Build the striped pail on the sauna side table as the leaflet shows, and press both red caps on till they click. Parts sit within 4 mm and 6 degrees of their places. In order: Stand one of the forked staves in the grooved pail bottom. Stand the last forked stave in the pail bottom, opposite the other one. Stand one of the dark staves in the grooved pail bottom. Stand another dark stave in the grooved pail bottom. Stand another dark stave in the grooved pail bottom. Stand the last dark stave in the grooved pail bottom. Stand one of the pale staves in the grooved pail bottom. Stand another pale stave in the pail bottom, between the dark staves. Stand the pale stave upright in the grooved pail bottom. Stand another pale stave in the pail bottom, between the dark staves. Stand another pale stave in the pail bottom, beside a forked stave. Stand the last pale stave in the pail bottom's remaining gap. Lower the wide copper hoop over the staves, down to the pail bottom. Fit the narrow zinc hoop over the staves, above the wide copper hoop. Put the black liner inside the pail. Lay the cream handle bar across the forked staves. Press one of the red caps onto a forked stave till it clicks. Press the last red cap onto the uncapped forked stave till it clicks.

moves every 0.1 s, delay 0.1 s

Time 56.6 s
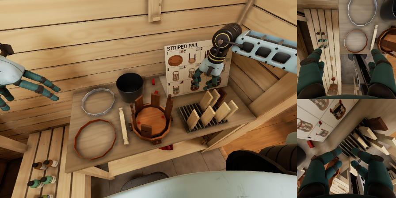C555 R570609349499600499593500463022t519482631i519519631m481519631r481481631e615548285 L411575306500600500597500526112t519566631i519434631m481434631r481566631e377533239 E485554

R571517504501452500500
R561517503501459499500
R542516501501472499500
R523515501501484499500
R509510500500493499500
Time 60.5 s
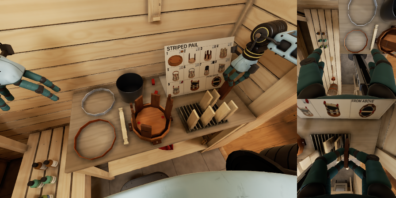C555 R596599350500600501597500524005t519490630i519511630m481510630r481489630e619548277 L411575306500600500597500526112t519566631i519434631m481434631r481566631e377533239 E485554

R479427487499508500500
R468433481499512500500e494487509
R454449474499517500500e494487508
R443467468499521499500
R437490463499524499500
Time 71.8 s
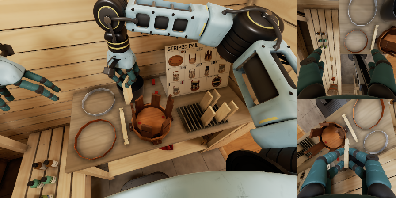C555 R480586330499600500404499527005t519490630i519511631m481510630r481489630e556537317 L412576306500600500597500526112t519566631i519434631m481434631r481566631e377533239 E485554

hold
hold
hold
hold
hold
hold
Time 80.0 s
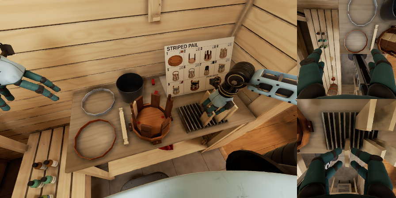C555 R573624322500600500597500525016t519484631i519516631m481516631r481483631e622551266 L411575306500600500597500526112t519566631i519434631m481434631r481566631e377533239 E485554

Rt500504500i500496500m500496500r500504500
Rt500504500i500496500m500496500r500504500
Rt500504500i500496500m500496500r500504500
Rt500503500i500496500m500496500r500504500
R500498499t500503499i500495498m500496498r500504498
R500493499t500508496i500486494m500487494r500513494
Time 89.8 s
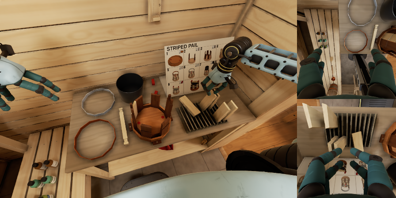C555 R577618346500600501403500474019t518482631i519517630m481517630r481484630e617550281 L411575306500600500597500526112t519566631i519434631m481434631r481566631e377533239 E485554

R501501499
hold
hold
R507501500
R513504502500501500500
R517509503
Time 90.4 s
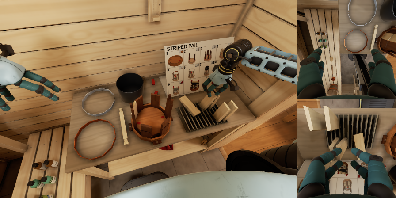C555 R579619346500600500403500474021t518481631i519519631m481519631r481482631e617550281 L411576306500600500597500526112t519566631i519434631m481434631r481566631e377533239 E485554

R516513503
R508515500501501500500
R499514498
R490509496
R487504496
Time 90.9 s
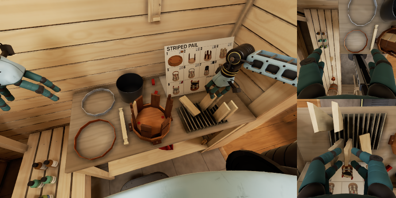C555 R583624347500600500403500476021t518481631i519519631m481519631r481482631e617551280 L411576306500600500597500526112t519566631i519434631m481434631r481566631e377533239 E485554

R486500496
R488499496500501500500
hold
hold
hold
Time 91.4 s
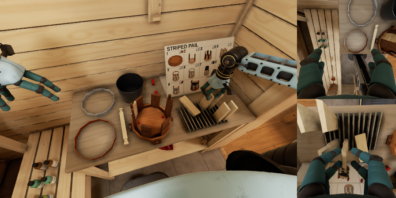C555 R578625346500600500403500477021t518481631i519519631m481519631r481482631e616551282 L411576306500600500597500526112t519566631i519434631m481434631r481566631e377533239 E485554

R499499499
hold
hold
hold
hold
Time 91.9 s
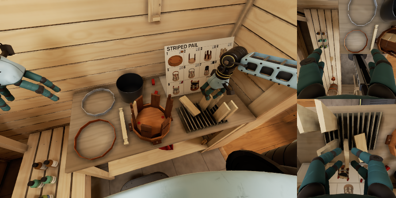C555 R578625346500600500403500477021t518481631i519519631m481519631r481482631e616551282 L411576306500600500597500526112t519566631i519434631m481434631r481566631e377533239 E485554

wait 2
R499500499
R497500499
hold
R498499500
hold
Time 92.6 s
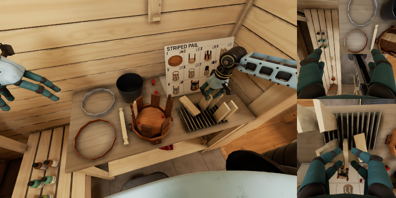C555 R577625346500600500403500477021t518481631i519519631m481519631r481482631e616551282 L411576306500600500597500526112t519566631i519434631m481434631r481566631e377533239 E485554

hold
hold
Rt500505500i500495500m500496500r500505500
hold
Rt500505500m500495500r500505500
Rt500505500i500495500m500495500r500505500
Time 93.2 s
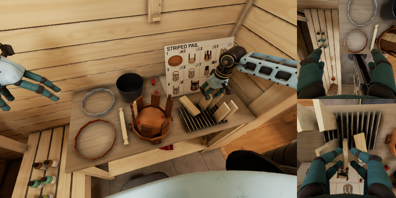C555 R577625346500600500403500477014t518485631i519515631m481516631r481485631e616551282 L411576306500600500597500526112t519566631i519434631m481434631r481566631e377533239 E485554

Rt500505500i500495500m500496500r500505500
Rm500495500
Rt500505498i500492497m500492497r500508497
Rt500510494i500484492m500484492r500516492
R500499498t500512494i500482491m500483491r500518491
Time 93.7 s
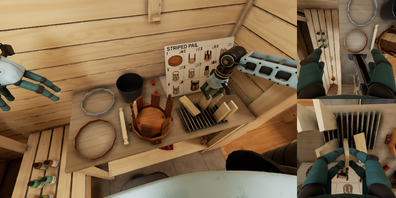C555 R577625346500600500403500477006t518490631i519511631m481511631r481489631e616551282 L411576306500600500597500526112t519566631i519434631m481434631r481566631e377533239 E485554

R500493498t500510495i500485492m500485492r500515492
R499486498500499500500t500512494i500481490m500481490r500519489
R496472499500498500500t500513493i500479489m500479489r500521488
R490461499500494500500
R476451500500487500500t500513494i500479489
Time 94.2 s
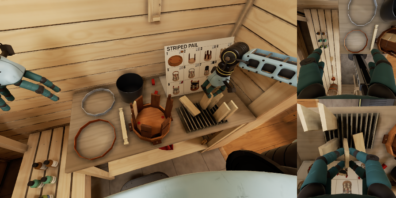C555 R576617346500600500403500474005t518490630i519511630m481511630r481490630e616550281 L411576306500600500597500526112t519566631i519434631m481434631r481566631e377533239 E485554

R461449500500478500500e488488518
R446452500499470500500e482485528
R438457500499465500500
R433463500499462500500
R431467500500460501500
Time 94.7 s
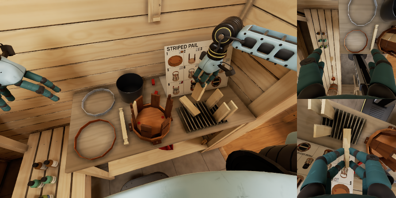C555 R552597347500600499426500433005t518490630i519511630m481511630r481490630e609544292 L411576306500600500597500526112t519566631i519434631m481434631r481566631e377533239 E485554

R429471499500459501500
R428473499500459501500
R428475500499459501500e450483535
R427477500499459501500
R427479500500458501500
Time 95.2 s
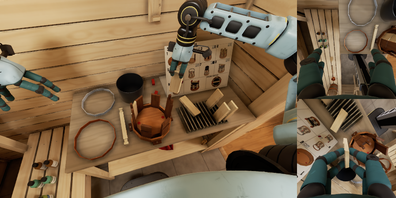C555 R525587347500600498471498404005t518490630i519511630m481511630r481490630e590538308 L411576306500600500597500526112t519566631i519434631m481434631r481566631e377533239 E485554

R427483499500459501500
R435492499500462501500
R445502499500469501500
R465511500501480501500
R483514500501490501500
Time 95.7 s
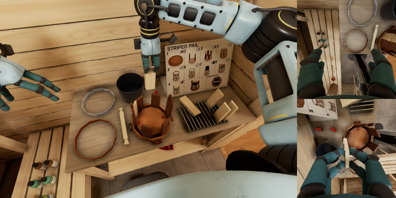C555 R499584347501600497522497403005t518490630i519511630m481511630r481490630e568536316 L412576306500600500597500526112t519566631i519434631m481434631r481566631e378533239 E485554

R497512500
hold
hold
hold
hold
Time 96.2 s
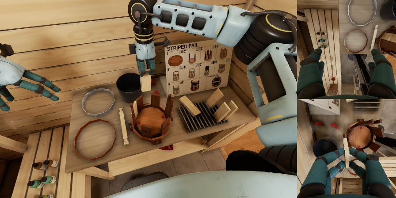C555 R497587348501600498525498403005t518490630i519511630m481511630r481490630e567537317 L411575306500600500597500526112t519566631i519434631m481434631r481566631e377533239 E485554

hold
hold
R502499499
hold
R502499499
hold
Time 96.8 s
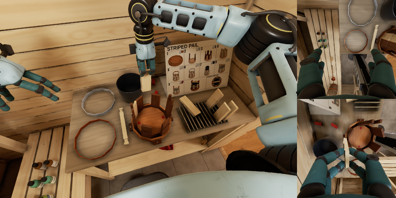C555 R498587348501600498525498403005t518490630i519511630m481511630r481490630e567537317 L411576306500600500597500526112t519566631i519434631m481434631r481566631e377533239 E485554

hold
R501505498
R502511497
R503521493503500501500
R504528489505500502500
R504534488506500502500t500512495i500478488m500478488
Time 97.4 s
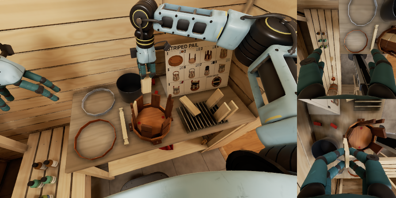C555 R498593346500600501525501403005t518490630i519511630m481511630r481490630e570539316 L411576306501600500597500526112t519566631i519434631m481434631r481566631e377533239 E485554

R504536490
R502535493500500500500
R501533496496500499500
R501530498495500499500
R501529499496500499500
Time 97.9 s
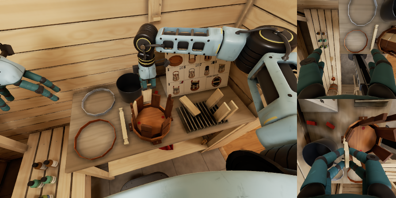C555 R499608344500600500525500403005t518490630i519511630m481511630r481490630e571546317 L411576306500600500597500526112t519566631i519434631m481434631r481566631e377533239 E485554

R501528499
R501526499499500500500
R501525499e496507501
R501523499e495506501
R501520499e495507501
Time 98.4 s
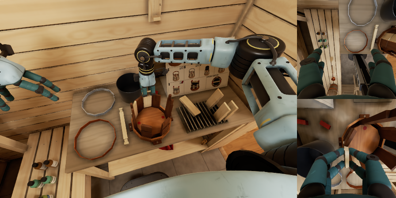C555 R499619344500600498525498403005t518490630i519511630m481511630r481490630e569550317 L411575306500600500597500526112t519566631i519434631m481434631r481566631e377533239 E485554

R501515499
R501509499
hold
hold
hold
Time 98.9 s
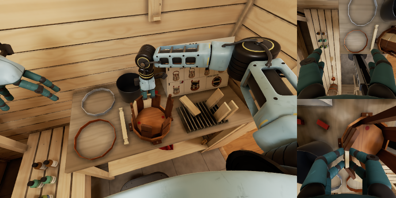C555 R499623344500600498525498403005t518490630i519511630m481511630r481490630e568551317 L411575306500600500597500526112t519566631i519434631m481434631r481566631e377533239 E485554

R501500499t500510496i500484492m500484492r500516492
Rt500503499i500494498m500494498r500506498
Rt500499500i500501500m500501500r500499500
R501498499t500497500i500503500m500503500r500497500
R501493499t500495500i500505500m500505500r500495500
R501486499t500484500i500516500m500516500r500483500
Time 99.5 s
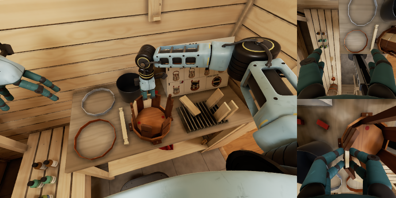C555 R499623344500600498525498403011t518486630i519514630m481514630r481487631e569551317 L411575306500600500597500526112t519566631i519434631m481434631r481566631e377533239 E485554

R503472499500501500500i500514500m500514500
R507460499500503500500r500489500
R521450500500511500500t500497500i500504500m500504500
R536449501500521500500
R555460501500532500500
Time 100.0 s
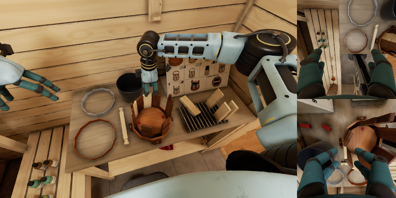C555 R506605344500600499510499401039t518472631i519527631m481527631r481472631e576545316 L412575306501600500597499526112t519566631i519434631m481434631r481566631e378533239 E485554

R567475501500540500500
R575492502500544499500
R577504502499546499500
R575515502499546499500e549506466
R573524501499544499500
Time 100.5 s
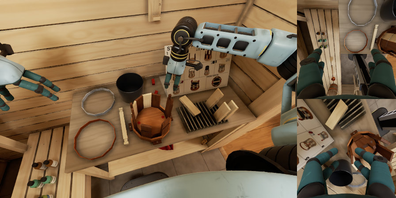C555 R536604345499600500449499414039t518473631i519527631m481527631r481472631e598544303 L411575306501600500597500526112t519566631i519434631m481434631r481566631e377533239 E485554

R567535501500541499500
R561545500500536499500
R549555500500530499500
R538562500500523499500
R524561499500515499500
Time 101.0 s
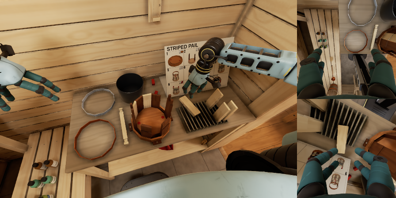C555 R558626346499600499415499447039t518473631i519527631m481527631r481472631e610550292 L411576306500600500597500526112t519566631i519434631m481434631r481566631e377533239 E485554

R514556499501508499500
R506542498501504499500
R502529498
R500514499
R500506499
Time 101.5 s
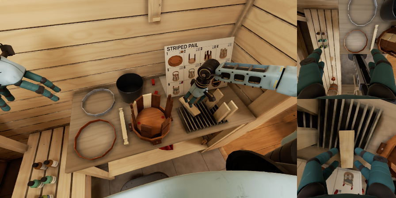C555 R561640345500600500413500451039t518473631i519527631m481527631r481472631e608555293 L411576306500600500597500526112t519566631i519434631m481434631r481566631e377533239 E485554

R500501499
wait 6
R499499499
hold
hold
R498504499
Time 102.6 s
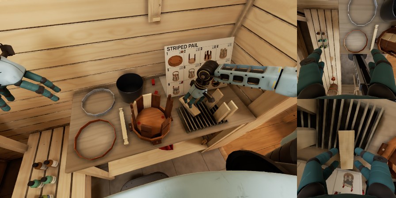C555 R561640345500600500413500451039t518473631i519527631m481527631r481472631e608555293 L411576306500600500597500526112t519566631i519434631m481434631r481566631e377533239 E485554

R498509500500499500500e495500506
R498518500
R499522500
R499523499
R500518499
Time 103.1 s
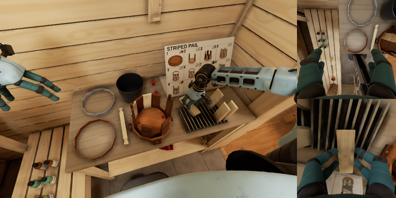C555 R560648346500600500413500451039t518472631i519527631m481528631r481472631e606556296 L411576306500600500597500526112t519566631i519434631m481434631r481566631e377533239 E485554

R500511499
hold
Rt500501500
Rt500504500i500493499m500493499r500507499
Rt500509498i500487497m500487497r500513497
Rt500512498i500482496m500482496r500518496
Rt500510498i500486497m500486497r500515497
Rt500508498i500487497m500488497r500513497
